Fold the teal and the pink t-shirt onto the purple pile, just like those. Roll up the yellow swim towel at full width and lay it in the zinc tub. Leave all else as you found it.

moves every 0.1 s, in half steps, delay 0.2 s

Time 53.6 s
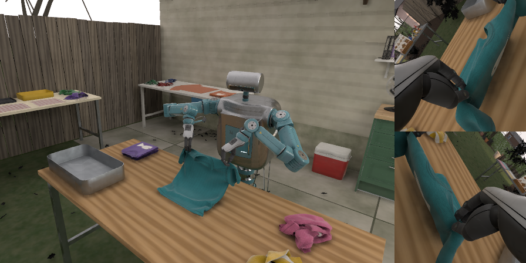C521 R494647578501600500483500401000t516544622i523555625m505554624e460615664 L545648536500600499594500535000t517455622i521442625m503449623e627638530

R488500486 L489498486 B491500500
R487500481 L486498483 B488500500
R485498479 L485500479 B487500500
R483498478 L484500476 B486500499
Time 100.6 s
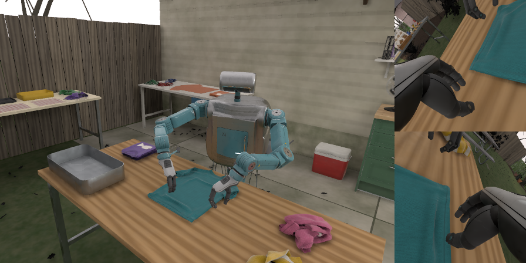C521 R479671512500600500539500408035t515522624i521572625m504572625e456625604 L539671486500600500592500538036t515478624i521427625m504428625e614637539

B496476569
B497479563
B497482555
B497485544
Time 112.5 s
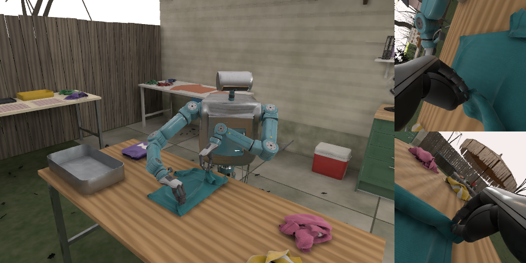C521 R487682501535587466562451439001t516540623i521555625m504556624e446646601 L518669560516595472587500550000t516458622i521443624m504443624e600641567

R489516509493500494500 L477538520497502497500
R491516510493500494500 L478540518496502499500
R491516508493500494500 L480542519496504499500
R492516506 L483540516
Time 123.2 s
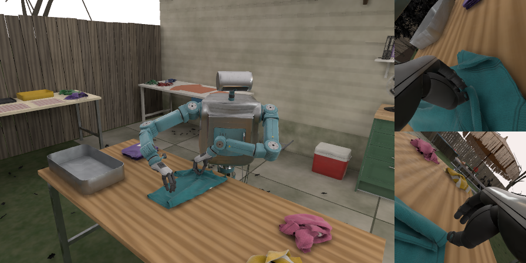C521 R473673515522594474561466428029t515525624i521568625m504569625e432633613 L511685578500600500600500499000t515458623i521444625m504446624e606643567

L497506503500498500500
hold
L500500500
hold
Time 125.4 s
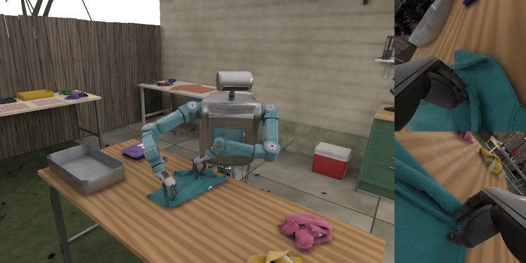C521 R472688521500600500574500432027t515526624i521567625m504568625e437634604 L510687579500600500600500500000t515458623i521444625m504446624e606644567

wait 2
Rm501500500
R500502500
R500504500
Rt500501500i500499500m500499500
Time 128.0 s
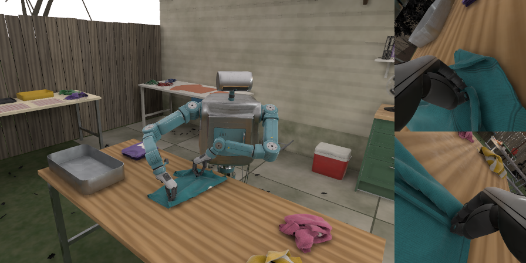C521 R473690520500600500574500432000t515541625i521551626m504549626e438635603 L510687579500600500600500500000t515458623i521444625m504446624e606644568

Rt500505498m500498498
Rt501511497i499494498m500496498
Rt501515494i498491496m500495497
R498496499t502516495
R498488501t502514495
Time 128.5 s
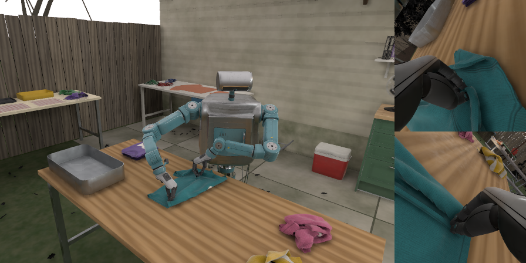C521 R473690520500600500574500432000t515542625i521549625m504547625e438635603 L510687579500600500600500500000t515458623i521444625m504446624e606644568

R498478501t502508497i500495498m500500499
R498474501t501503498i500499499m500503499
R498474501t501494499i500508500m500508499
R498476501t501498500i500502500m500505500
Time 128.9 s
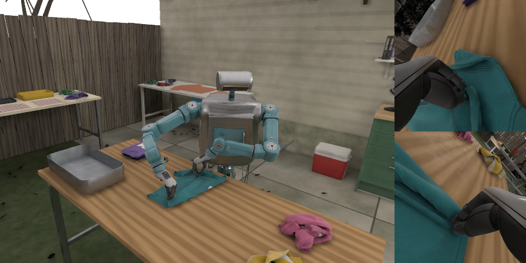C521 R472685520500600500574500432000t515542624i521551626m504549625e437633604 L510687579500600500600500500000t515458623i521444625m504446624e606644567

R498480499t500494500i500506500m500509501
R499486498i500503500m500505501
R500492492t500492500i500508500m500509500
R504496487t500497500i500502500m500502500
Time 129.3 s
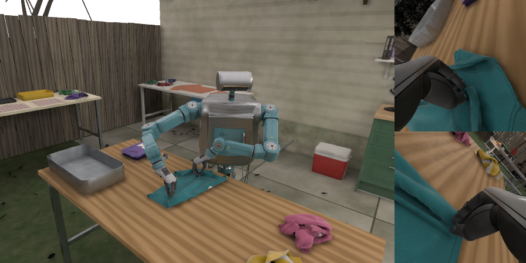C521 R472682520500600500573500432005t515537624i521557625m504557625e436632604 L510687579500600500600500500000t515458623i521444625m504446624e606644568

R507498483t500494500i500506500m500506500
R509500484t500497500i500503500m500502500
R506504487t500492500i500508500m500508500
R504510493
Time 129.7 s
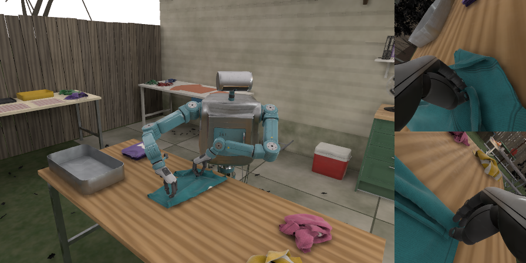C521 R473681517500600500573500432018t515531624i521563625m504563625e439632601 L510687579500600500600500500000t515458623i521444625m504446624e606644568

R501522496
R500530500i500502500
R500526500
R500518500
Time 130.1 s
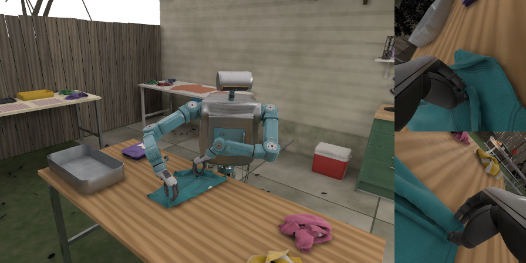C521 R474685516500600500573500432028t515525624i521568625m504569625e440634600 L510687579500600500600500500000t515458623i521444625m504446624e606644567

R500510500e498496499
hold
hold
hold
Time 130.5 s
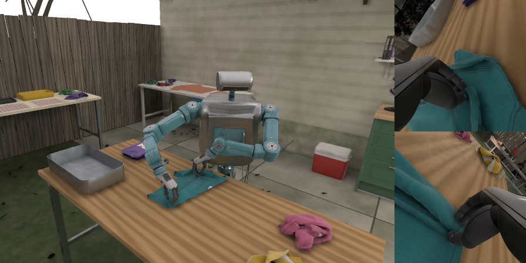C521 R474688516500600500573500432029t515525624i521569625m504569625e440634600 L510687579500600500600500500000t515458623i521444625m504446624e606644567

Rm501501500
R500502500
R500506500
R500508500
Rt501504499i500497499m500499500
Rt500502500i500498500m499498500
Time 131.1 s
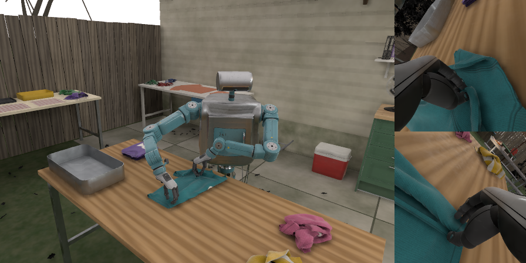C521 R474689516500600500573500432029t515525624i521569625m505569625e440634600 L510687579500600500600500500000t515458623i521444625m504446624e606644567

Rt501503500i500498500m499500500
Rt501506499i500496499m500499500
Rt500499500i500501500m500501500
Rt500500501i500499500m500497500
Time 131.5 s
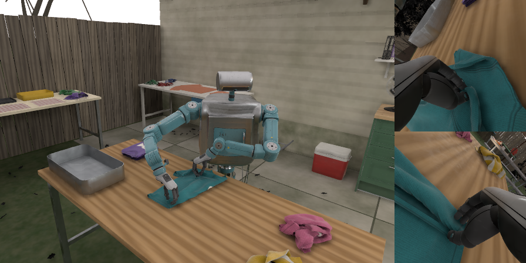C521 R474689516500600500573500432025t515528624i521567625m504568625e440634600 L510687579500600500600500500000t515458623i521444625m504446624e606644567

Rt499500500m500499500
Rt500506499i500496500m500498500
Rt501511497i500493498m500497499
Rt500500501i500501500m500500501
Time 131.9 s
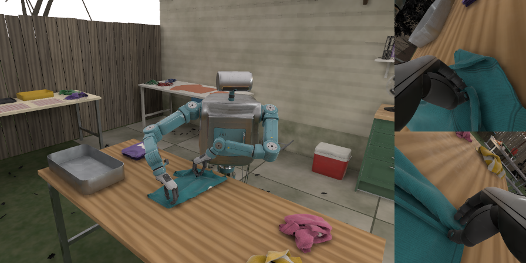C521 R474689516500600500574500432020t515530624i521565625m504567625e440634600 L510687579500600500600500500000t515458623i521444625m504446624e606644567

Rt500501500i500499500m500499500
Rt500504499i500498500m500498500
Rt501508498i500494499m500496499
Rt501507498m500496499
Rt500505499i500496499m500497499
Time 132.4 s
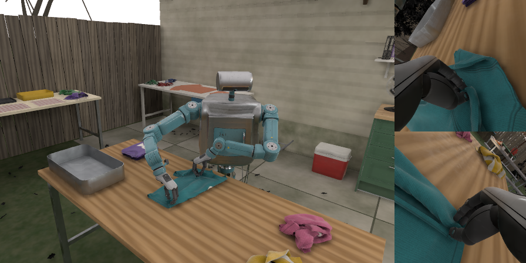C521 R474689516500600500574500432011t516536623i521561624m504564625e440634600 L510687579500600500600500500000t515458623i521444625m504446624e606644567

Ri500497499m500497499
Rt500503499
Rt500503499i500497499m500498500
hold
hold
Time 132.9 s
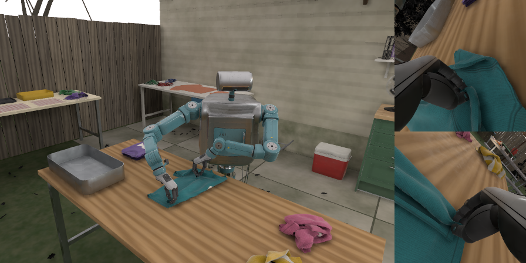C521 R474689516500600500573500432003t516541622i521558624m504560624e440634600 L510687579500600500600500500000t515458623i521444625m504446624e606644567

Rt500503499i499496499m500499500
hold
hold
Rm500499500
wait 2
R500498500t501504499 L500494494
R501494498 L501488488
R501490498 L502482478
R503488497i500496499m500499500 L504476472
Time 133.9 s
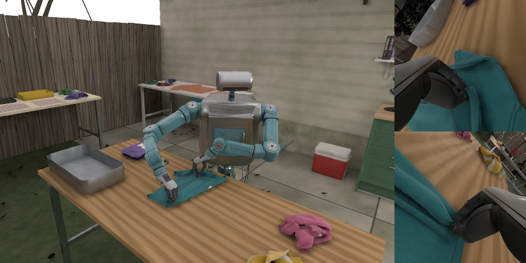C521 R474688516500600500574500432002t516542622i521557624m504559624e440634600 L510686579500600500600500500000t515458623i521444625m504446624e606643567

R504486495 L506470466500498500500
R505484491 L506468464500496500500
R505484489t500505499i500495499 L508470461500496500500
R507486490m500499500 L508470459500496500500
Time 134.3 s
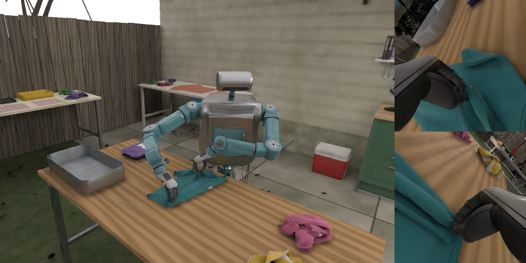C521 R474686515500600500574500432001t516542622i521557624m504558624e440633599 L511681572500600500600500501000t515458623i521444625m504446624e607639565

R507490490 L510472459500496500500
R508490488501500502500t501506498i500494498m500498499 L509472461500496500500
R511490484503500505500 L512470460500494500500
R516492482505500506500m500498499 L513470458500492500500
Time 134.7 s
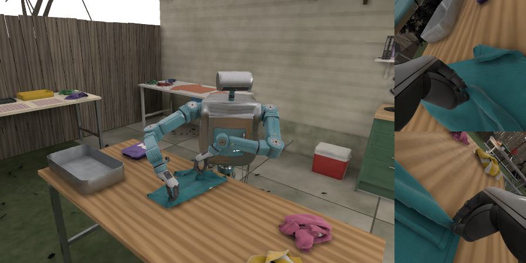C521 R476683513500600500573500432001t516542623i521557625m504558624e442632596 L513675564500600500600500504000t515458623i521444625m504446624e609635563

R517494478505500506500 L515474456500490500500
R519494477507500506500t500506498 L515476456500490500500
R519494478506500508500 L519482458500492500500
R519498478506500508500 L521488458500492500500
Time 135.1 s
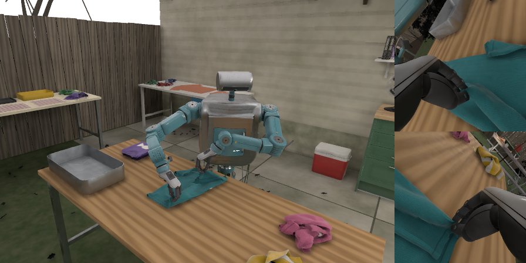C521 R479681509496600504573505432000t516542623i521557625m504557624e447631590 L516669555500600500599500510000t515458623i521444625m504446624e611632562

R519502478507500506500 L523496459498492499500
R519508478507500506500 L524500461498494499500
R521516477506500508500 L528502460500494500500
R521522477504500507500 L530502461500494500500
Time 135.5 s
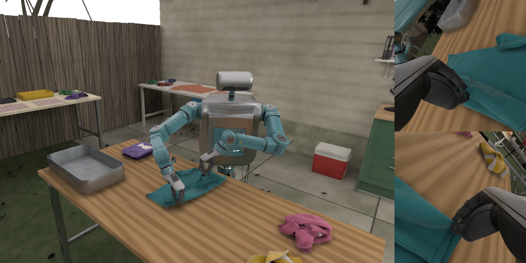C521 R483681505491599509573512433000t516542623i521557625m504557624e455629583 L520667546500600500599500516000t515458623i521444625m504446624e614631561

R521522479505500506500 L527504464500494500500e521494498
R515522484505500506500 L524506469500496500500
R512518487503500505500 L519506478
R509514490 L515506486500498500500
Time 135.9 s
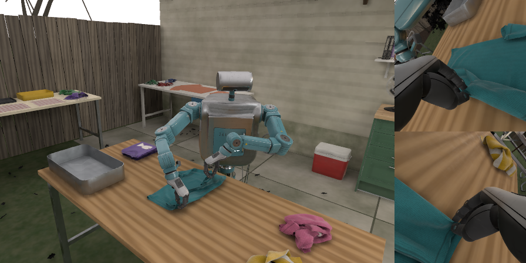C521 R487686500487598513572519433000t516542623i521557625m504557624e464629577 L526667538500600500598500520000t515458623i521444625m504446624e619630561

L508502494
hold
R500500500500500500500 L500500500
hold
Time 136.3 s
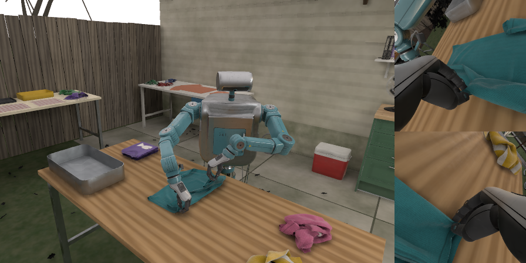C521 R488688499485598514572520434000t516542623i521557625m504557624e467629576 L529668536500600500598500521000t515458623i521444625m504446624e620630561

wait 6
Rt500504499i499496499m500499500
Rt500497501i499500500m500502501
Rt499492501i500503500m500504501
Rt499492501m500503501
R500500500499500498500t500491501i500506501m500505501
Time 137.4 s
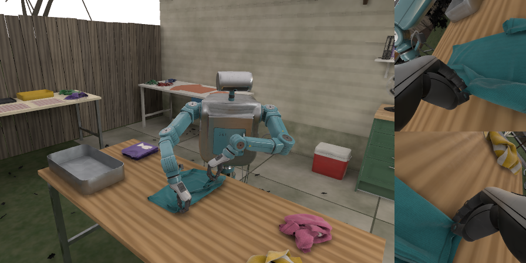C521 R488688499485598514572520434004t516539623i521557625m504559625e467629576 L529668536500600500598500521000t515458623i521444625m504446624e620630561

Rt500496501i500503501m500502501
R499498502497500497500t500495500i500505500m500504500
R498496501495500494500t500498500i500502500m500502500
R488482511491502489500t500496500i500504500m500504500
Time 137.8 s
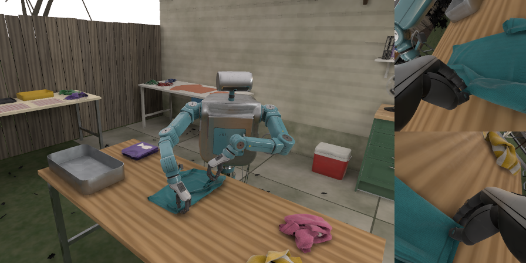C521 R488688499486598512572518433017t515531624i521563625m504563626e466630577 L529668536500600500598500521000t515458623i521444625m504446624e620630561

R479464521488502486500t500498500i500502500m500502500
R468454530484502483500t500496500i500503500m500503500
R464458537486502485500
R463476541492502491500t500498500
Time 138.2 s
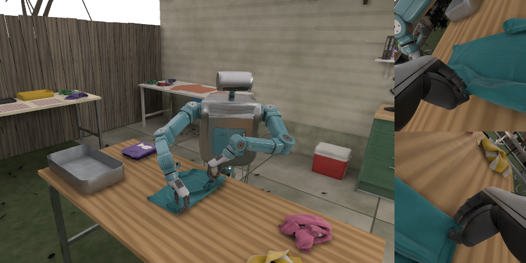C521 R486683501494600505573508432023t515528624i521566625m504566625e454631585 L529668536500600500598500521000t515458623i521444625m504446624e620630561

R461494541497502495500i500501500e453494545
R458506542501502498500
R453508545
R455514545
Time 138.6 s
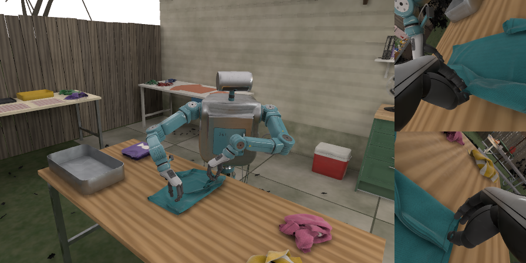C521 R478678509500600499572500430027t515526624i521568625m504568625e442631595 L529668536500600500598500521000t515458623i521444625m504446624e620630561

R459514540
R468518532500502500500
R474522524
R483532516
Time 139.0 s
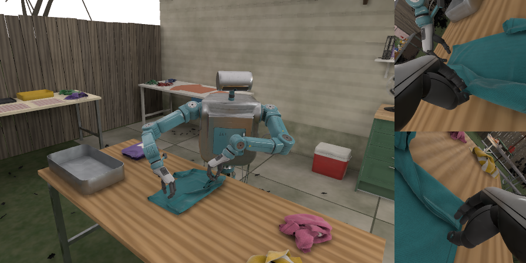C521 R469681519500600500571500430027t515526624i521568625m504568625e436631604 L529668536500600500598500521000t515458623i521444625m504446624e620630561

R489538509
R494536505
R498526501
R500514500
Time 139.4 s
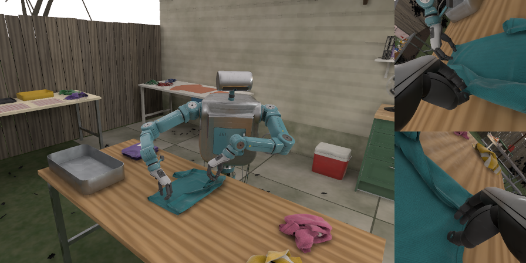C521 R465688522500600500571500429027t515526624i521568625m504568625e435633607 L529668536500600500598500521000t515458623i521444625m504446624e620630561

hold
hold
L506502495500498500500
L512504489500496500500
